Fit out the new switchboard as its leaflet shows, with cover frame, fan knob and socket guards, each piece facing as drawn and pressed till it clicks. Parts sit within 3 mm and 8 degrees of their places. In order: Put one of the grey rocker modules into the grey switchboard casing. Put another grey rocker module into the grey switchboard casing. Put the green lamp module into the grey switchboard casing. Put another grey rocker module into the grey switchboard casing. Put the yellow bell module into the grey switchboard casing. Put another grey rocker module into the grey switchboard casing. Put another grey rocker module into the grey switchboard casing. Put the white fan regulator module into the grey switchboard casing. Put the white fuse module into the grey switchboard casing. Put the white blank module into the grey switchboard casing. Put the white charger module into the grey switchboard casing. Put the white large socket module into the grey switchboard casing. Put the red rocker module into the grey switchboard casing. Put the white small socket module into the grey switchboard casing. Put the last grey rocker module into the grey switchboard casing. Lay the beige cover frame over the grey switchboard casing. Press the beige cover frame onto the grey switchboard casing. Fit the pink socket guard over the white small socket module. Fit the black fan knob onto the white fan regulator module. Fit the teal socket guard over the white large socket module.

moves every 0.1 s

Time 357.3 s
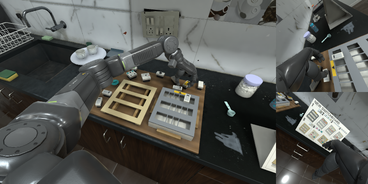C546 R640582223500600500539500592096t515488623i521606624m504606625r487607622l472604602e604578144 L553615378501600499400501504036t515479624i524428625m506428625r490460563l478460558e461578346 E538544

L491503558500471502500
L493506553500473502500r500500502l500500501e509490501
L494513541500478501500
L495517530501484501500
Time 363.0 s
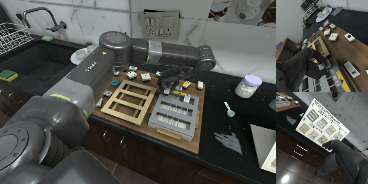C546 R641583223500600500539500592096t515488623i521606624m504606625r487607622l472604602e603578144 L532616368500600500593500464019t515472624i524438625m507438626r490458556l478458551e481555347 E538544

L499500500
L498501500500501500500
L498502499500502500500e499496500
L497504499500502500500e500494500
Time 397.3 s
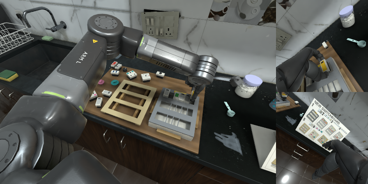C546 R640583223500600500539500592096t515488623i521606624m504606625r487607622l472604602e604578144 L561613357500600500463500407043t515483625i524426626m507426626r490457556l478458551e475544347 E538544

hold
Lt502472493i499514497m499514496
L500501500t503467491i498517496m499516495
L501502500501499500500t503467490m499517494
L501504500t503466490
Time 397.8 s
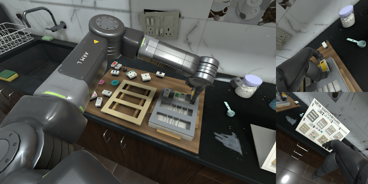C546 R640583223500600500539500592096t515488623i521606624m504606625r487607622l472604602e604578144 L562614357500600500463500407042t515483624i523426626m506426625r490457556l478458551e476544347 E538544

L500504500
L499505500
L499505500
L499505500
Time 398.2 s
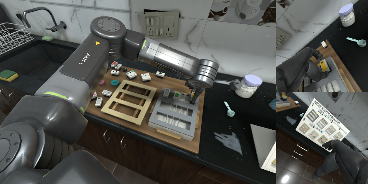C546 R640583223500600500539500592096t515488623i521606624m504606625r487607622l472604602e604578144 L562616357500600501463501407042t516482625i523426626m506426625r490457556l478458551e477546347 E538544

L499505500
L499505500
L499505501
L499504501
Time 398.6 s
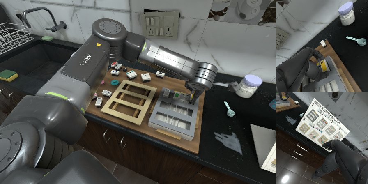C546 R640583223500600500539500592096t515488623i521606624m504606625r487607622l472604602e604578144 L562618357500600501463501407042t515483625i523426626m506426625r490457556l478458551e477547347 E538544

L499505501
L499506500
L499507500
L499508501
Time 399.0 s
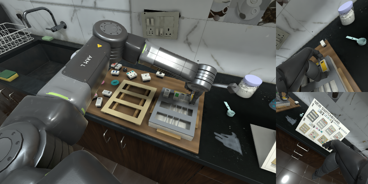C545 R640583223500600500539500592096t515488623i521606624m504606625r487607622l472604602e604578144 L562620357500600501463501407042t515483625i523426626m506426625r490457556l478458551e477548347 E538544

L499509501
L499508501
L498509500t502466490
L498510501
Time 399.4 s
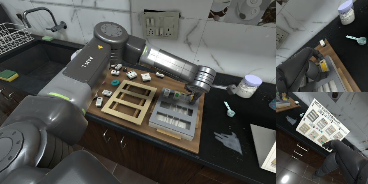C545 R641582223500600500539500592096t515488623i521606624m504606625r487607622l472604602e604578145 L562621358501600501463501407042t515483624i523426626m506426625r490457556l478458551e478549348 E538544

L499512501
L499513501
L498514500e502503500
L498514500
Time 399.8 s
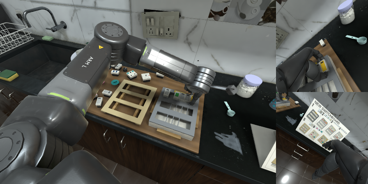C545 R640582223500600500539500592096t515488623i521606624m504606625r487607622l472604602e604578145 L562621358501600501463502407042t514483624i523426625m506426625r490457556l478458551e478549348 E538544

L498516500
L498518500
L500501502500500500500
hold
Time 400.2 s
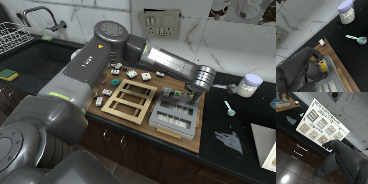C546 R640582223500600500539500592096t515488623i521606624m504606625r487607622l472604602e604578145 L562621358501600500464500407042t514483624i523427625m506426625r490457556l478458551e478548347 E538544

hold
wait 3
L500500502t503470493i499514497m500513496
Lt501487498i500506499m500506499
L500499502t500501500i500499500m500499500
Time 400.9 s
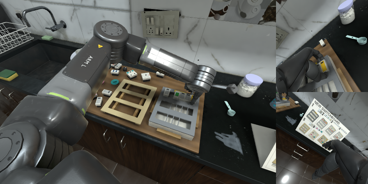C546 R640582223500600500539500592096t515488623i521606624m504606625r487607622l472604602e604578144 L562621357501600501464501407043t514484624i523427625m506426625r490457556l478458551e478548347 E538544

Lt500501500
Lt500501500i500498500m500498500
L500499501t500501500i500497500m500498500
L499494501t500503500i500495500m500495500
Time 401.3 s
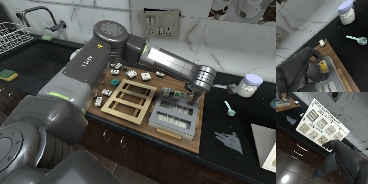C546 R640582223500600500539500592096t515488623i521606624m504606625r487607622l472604602e604578144 L562621358501600501464501407048t514488624i523424625m506424625r490457556l478458551e478548347 E538544

L498488501t501506500i500491500m500491500r500501502l500501501
L492482506r500502506l501502505
L485481511t501502500r500502504l500502504
L475486520t501499500r500502507l501502504e473491504
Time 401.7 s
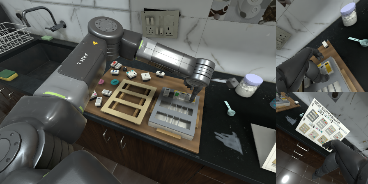C546 R640582223500600500539500592096t515488623i521606624m504606625r487607622l472604602e604578144 L559615360501600501464501407062t515493624i523416625m506416625r490459560l478460555e473545347 E538544

L466494527499501500500l501502503e464494505
L457499535r500501505e456499503
L451501539500502500500t500499500l500500502e450503502
L449500541i501500500e450504499
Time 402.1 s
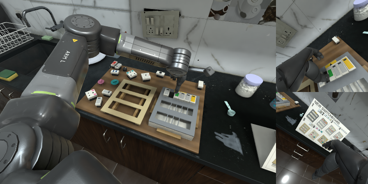C546 R640582223500600500539500592096t515488623i521606624m504606625r487607622l472604602e604578144 L543614372501600501462501407061t515491624i523416625m506416625r490460566l479462558e456545348 E538544

L449499541500501500500e452504496
L449499541500501501500l500499501e457504494
L449499542e459505492
L450500541500501500500e464505491
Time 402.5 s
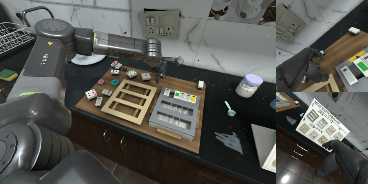C546 R641582223500600500539500592096t515488623i521606624m504606625r487607622l472604602e604578144 L522613389500600501461501408060t515491624i524416626m506416625r490460566l478461559e438546346 E538544

L449500541499501500500e466505490
L449500540500501500500e471505490
L449500541500501500500e475504490
L450500541500501500500
